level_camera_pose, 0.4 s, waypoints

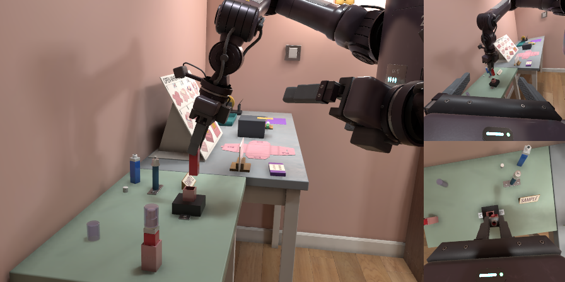R -31 216 818, -30 95 7, 22 0 97, 19. L 161 81 531, -42 13 90, 86 37 35, 110. Base. Camera 359, 1 24 97, 100 -3 0
R492554454470595507522500597019 L540520383458513590586537535110 B500500500

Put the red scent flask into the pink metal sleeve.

R490559450469595505516500599000 B499500500
